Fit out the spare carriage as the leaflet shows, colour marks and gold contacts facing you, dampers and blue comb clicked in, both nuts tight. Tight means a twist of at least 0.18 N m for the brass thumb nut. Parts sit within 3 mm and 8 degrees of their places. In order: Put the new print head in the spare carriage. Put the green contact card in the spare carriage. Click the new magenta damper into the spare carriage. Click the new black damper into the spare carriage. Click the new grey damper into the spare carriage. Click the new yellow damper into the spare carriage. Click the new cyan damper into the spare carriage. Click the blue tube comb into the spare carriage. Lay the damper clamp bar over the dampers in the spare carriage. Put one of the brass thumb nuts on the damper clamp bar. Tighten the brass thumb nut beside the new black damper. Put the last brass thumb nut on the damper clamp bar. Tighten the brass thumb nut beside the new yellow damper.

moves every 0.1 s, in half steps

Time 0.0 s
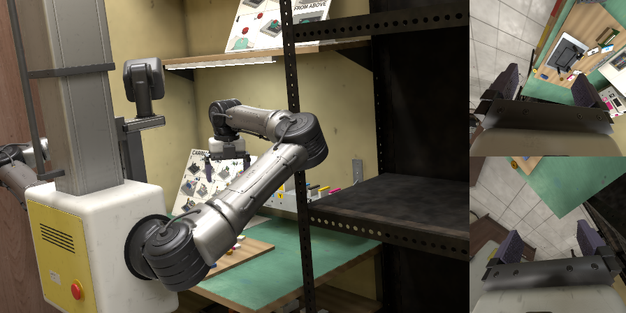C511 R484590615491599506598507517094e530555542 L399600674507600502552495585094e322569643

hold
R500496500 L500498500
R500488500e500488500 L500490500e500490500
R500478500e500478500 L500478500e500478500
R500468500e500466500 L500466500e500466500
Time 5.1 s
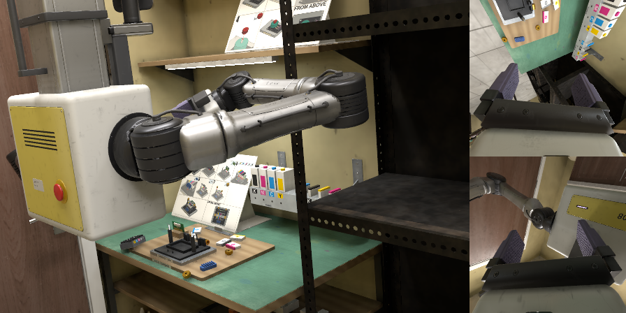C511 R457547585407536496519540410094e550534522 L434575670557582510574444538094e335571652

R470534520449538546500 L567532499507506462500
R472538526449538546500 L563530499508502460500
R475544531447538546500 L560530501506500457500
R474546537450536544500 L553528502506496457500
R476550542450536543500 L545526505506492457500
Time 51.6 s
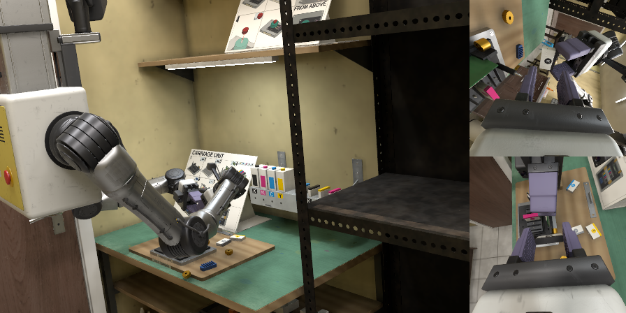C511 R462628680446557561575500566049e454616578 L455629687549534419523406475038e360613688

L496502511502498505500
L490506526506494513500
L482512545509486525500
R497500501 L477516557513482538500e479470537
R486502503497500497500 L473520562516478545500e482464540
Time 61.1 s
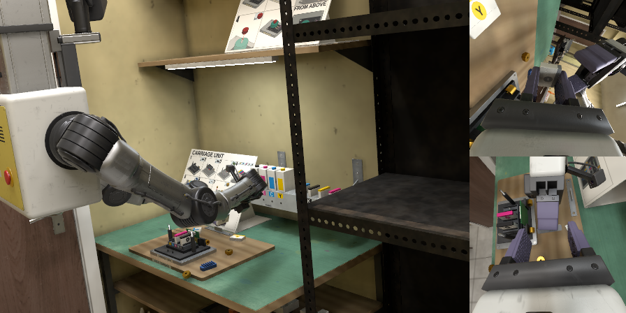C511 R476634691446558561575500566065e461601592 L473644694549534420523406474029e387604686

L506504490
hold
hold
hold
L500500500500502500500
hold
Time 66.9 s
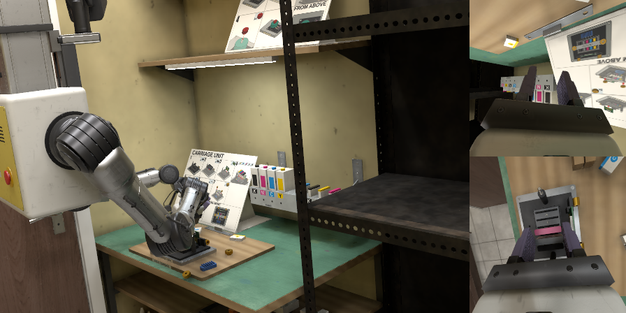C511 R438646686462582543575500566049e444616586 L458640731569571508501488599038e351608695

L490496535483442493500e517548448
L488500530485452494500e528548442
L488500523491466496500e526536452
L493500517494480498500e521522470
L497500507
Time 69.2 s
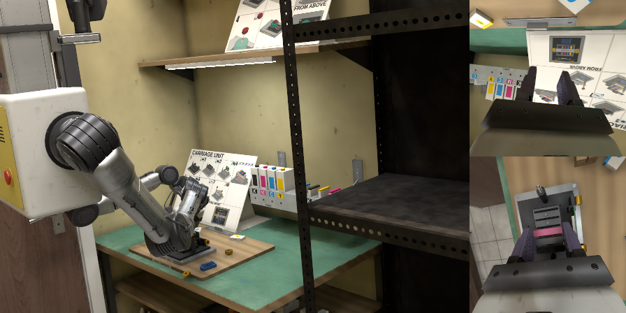C511 R437649686462582543575500566049e443616586 L455639739566570526463500593038e357618683

R500500500
hold
hold
hold
hold
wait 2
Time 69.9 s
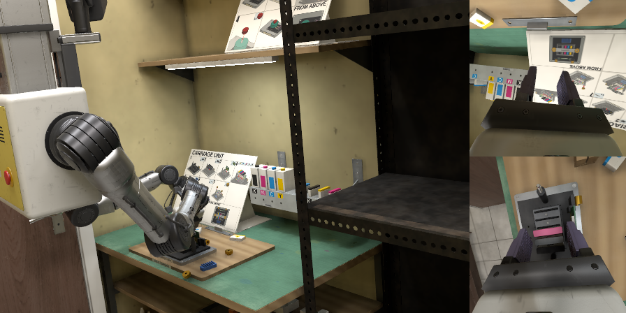C511 R437649686462582543575500566062e443616586 L455639739566570526463500593038e357618683

R501490498 L511502489500506504500e517504490
R504478495 L522506477500512511503e535506482
R519464484 L541510458501524520500e556502479
R533454472502502501500 L552514446502536527500e564490491
R552454456504506501500 L558518437502544531500
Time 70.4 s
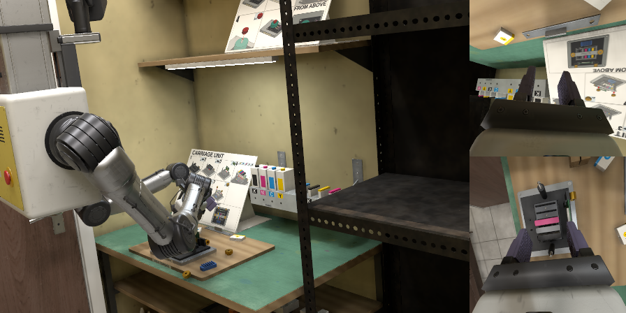C511 R442641682462581544576500566062e446617583 L465642729558580514484495599041e367617680

R566464443503506503500e542514450 L557522434503548536500
R574476435501506503500e545514443 L556526436502550538500
R576482434503506503500e539512440 L555528438502550538500
R574490435503506503500 L551536443502548538500
R568494439501506503500 L546544445503546536500
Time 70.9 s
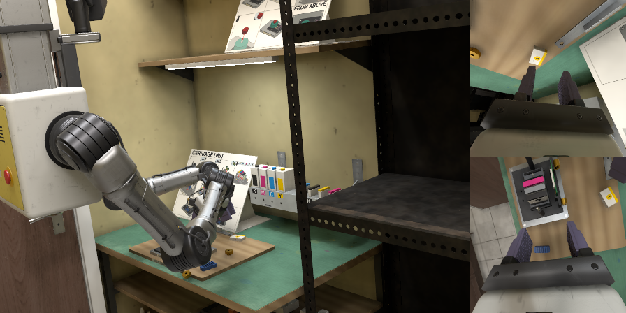C511 R462635665463579549579500561062e456620568 L479650713529595495531495595041e389606681

R551498454 L537550457501538529500
R534498470502502501500 L526548472501528520500
R515500489 L512538486500516511500
R503500497500500500500 L502524494500506504500
L498512499
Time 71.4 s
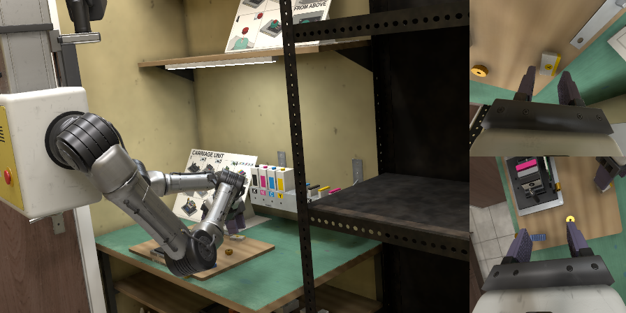C511 R468635659463579549580500560062e459621562 L484660707515598491549500587041e405596676

hold
hold
hold
L500502500
hold
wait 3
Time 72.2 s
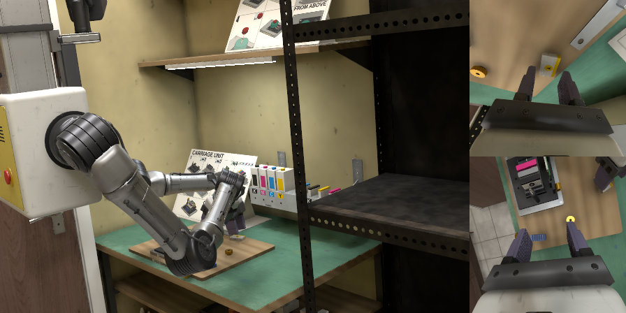C511 R468635659463579549580500560062e459621562 L484660707516598492548500588041e406596676

L500506500
L500512500
L500520500
L502524501502502501484
L502522501
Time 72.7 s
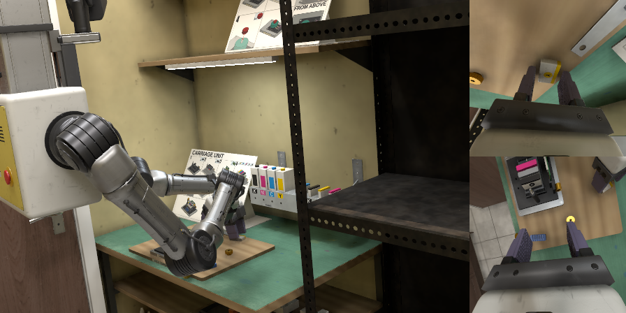C511 R468635659463579549580500560062e459621562 L484665707515598492549499587041e408594675

L500516500500500500500
hold
hold
hold
L500502500500500500495
hold
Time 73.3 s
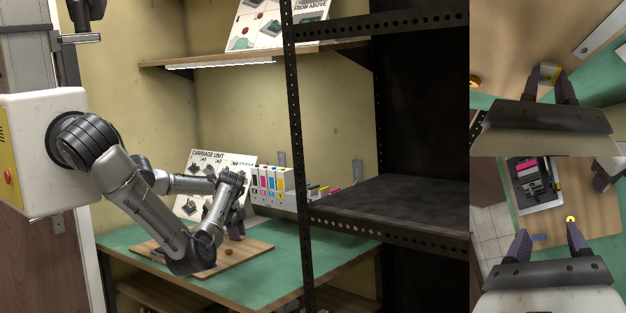C511 R468635659463579549580500560062e459621562 L484666707515598492549500587029e410593674

hold
L498492499501502498500
L498482499500506496500
L492468499501516487500
L487456495503526477500
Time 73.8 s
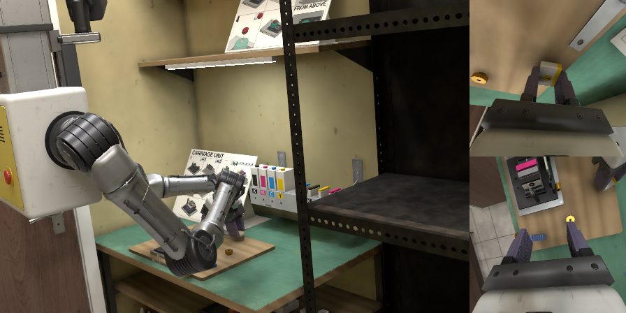C511 R468635659463579549580500560062e459621562 L484661707521597491556495583029e404598676

L478454491504536469500
L477456488502544464500
L477460487503548460500e420538522
L477462487504548458500e425530519
R501494509504498501500 L474466485502548458500e432524514
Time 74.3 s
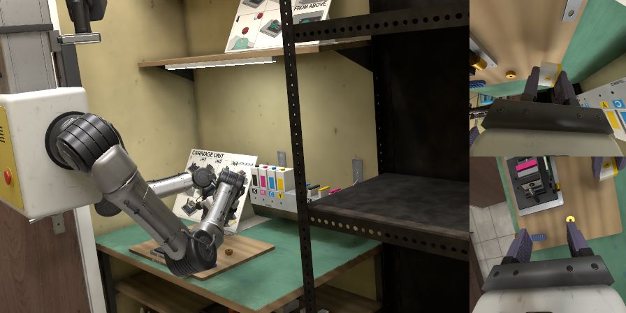C511 R468635659463579549580500560062e459621562 L478651704545588483577472558029e381611681

R499482519507498505503 L472468484502548458500e440520510
R499464534513496512500 L473468482504548458500
R497448546517494516500 L473466482503548460500
R493444555521492517500 L473468482503548460500
R489446558523490518500 L471468482504548458500
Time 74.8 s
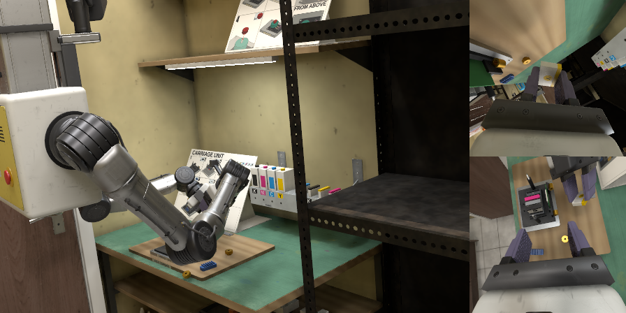C511 R467625669453568557577501564065e459618571 L470642699562568461578441520029e368615683

R485466552518492514500 L468470478504548458500
R483488543513496510500 L466470478503548460500
R486504529 L466472478503548460500
R491508518 L467472474504548458500
R495506507 L472474469505546461500
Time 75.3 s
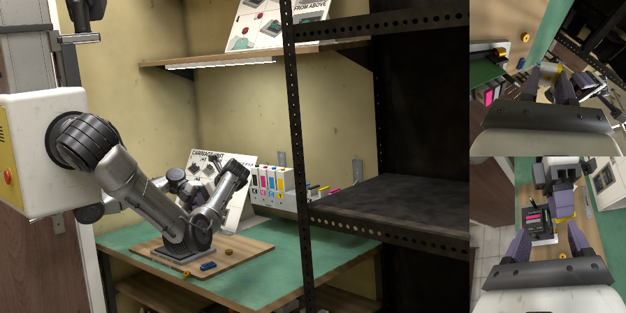C511 R463622679446558561575500567065e457615578 L461633692559544433547413485029e362616683

L476478464504544463500
L489486459502536468500
L500496457503528477500
L508502464503516488500
L511504478500506496500
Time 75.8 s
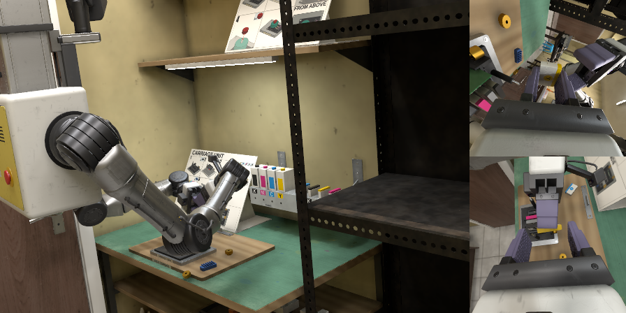C511 R463622679446558561575500566065e456615578 L459631683549534420523406474029e365617681

R500500500 L509504489
L503502497
hold
hold
hold
hold
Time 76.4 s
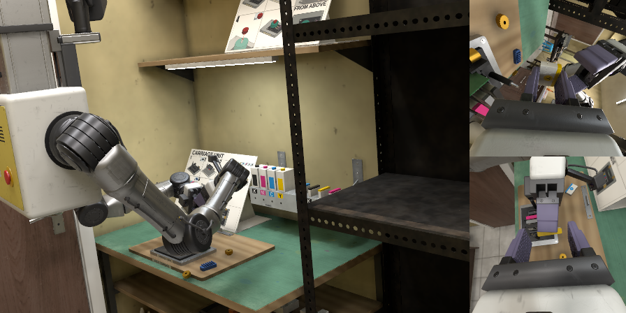C511 R463622679446558561575500566065e456615578 L460631682549534419523406475029e366618680

R499506504
R494510509
R488516513
R485520516500500500477
R488518513
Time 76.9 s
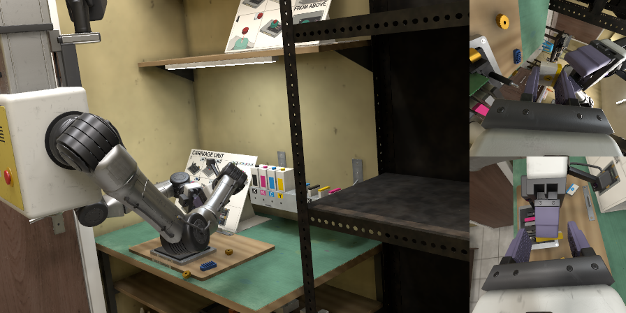C511 R461625682446558561575500567065e455615580 L460631682549534419523406475029e366618680

R492514510
hold
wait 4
R500500500500500500490
hold
hold
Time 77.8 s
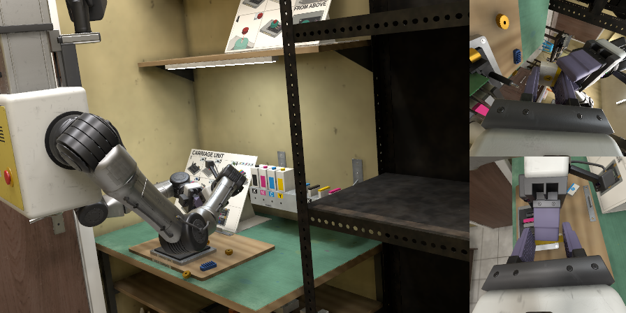C511 R460627683446558561575500566049e454615581 L460631682549534419523406475029e366618680

L500500500500500500510
L500500500500500500509
hold
hold
hold
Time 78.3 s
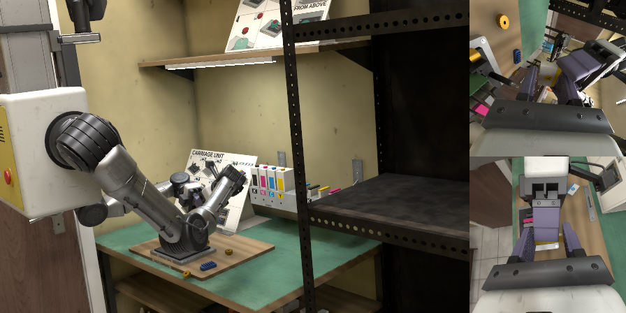C511 R460627683446558561575500566049e454615581 L460631682549534419523406475038e366618680

hold
L495498507
L485492516
R504502495 L478488523
R512506486 L476488527
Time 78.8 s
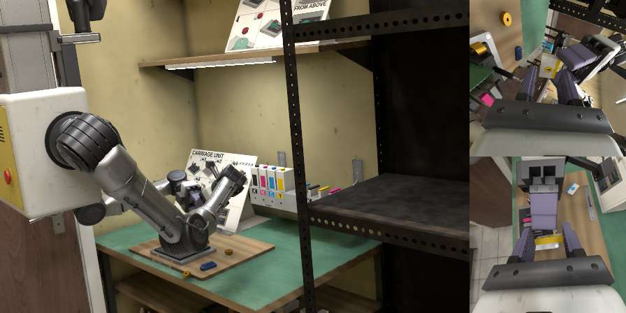C511 R461627682446558561575500567049e454615580 L457630685549534419523406474038e364617682

R515508484 L483490521
R508506490
hold
R500500500
hold
L498502506500498504500
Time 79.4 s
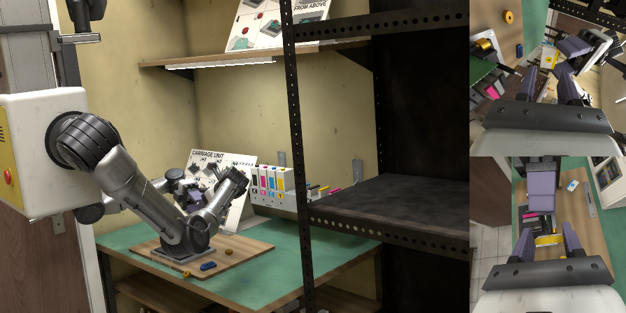C511 R462628681446558561575500566049e455615579 L455629687549534419523406475038e362616683

L496504516501492509500
L492506531501484520500
L486510544498476532500
L485514552499468540500
L485518552499464545500
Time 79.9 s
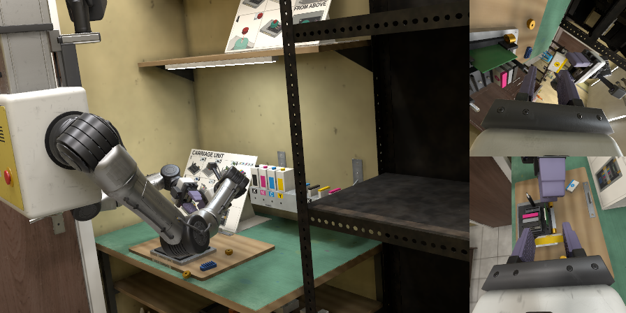C511 R462628681446558561575500566049e455615579 L453631696553545428547414481038e358614687

L486518550498462547500
L486518550498460547500
R492500503 L486520550498460547500
R481502510496500499500 L484520550498462547500
R460506518491500494500 L482520549498462549500
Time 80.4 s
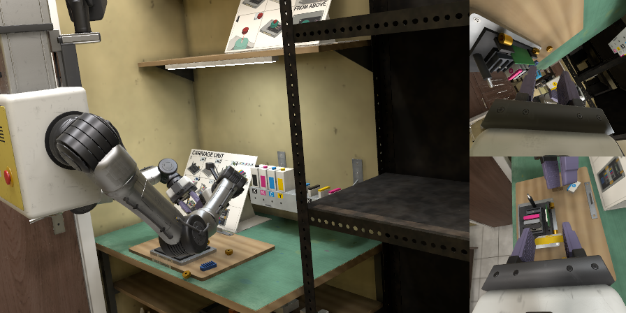C511 R459628682446559560575501566049e454615579 L448637711550569448584446510038e355609692

R439512529487500488500 L482518549499462549500
R421520535484500485500 L481518548500462548500
R411526538481500484500 L481518548498462547500
R413534538481500482500 L480516550498462547500
R420542537481500482500e471482540 L481514553500466543500
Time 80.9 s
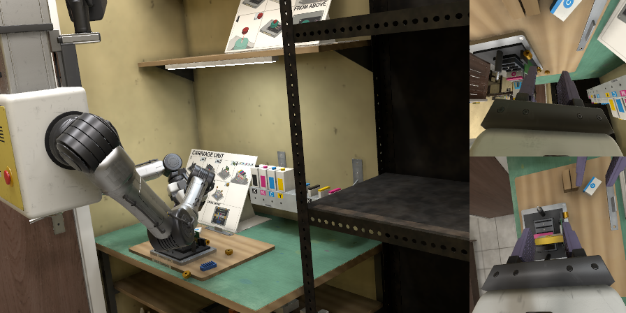C511 R438635691456575549575500567049e445613588 L443641724531587461590486542038e359603698

R436550530483500484500e489478532 L481510546499472534500
R456552519487500488500e492482525 L487506533499480523500
R475546507493500495500e490490513 L492504520501490513500
R490530503e491498505
R499514502
